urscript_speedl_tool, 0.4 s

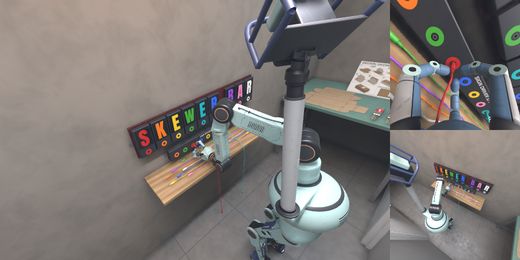R -71 790 958, -63 4 78, 66 -50 56, 23, tips 0 -20 132, 17 9 132, -17 10 132. Base. Camera 1661, -6 56 83, 99 10 0

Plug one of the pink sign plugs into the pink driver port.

speedl(in_tool([0.052, 0.099, -0.072, 0.01, -0.21, 0.08]), a=5)
rq_move(213)
set_thumb([0.000, 0.000, 0.000])
set_index([0.000, 0.000, 0.000])
set_middle([0.000, 0.000, 0.000])
set_base([0.000, 0.000, 0.000])
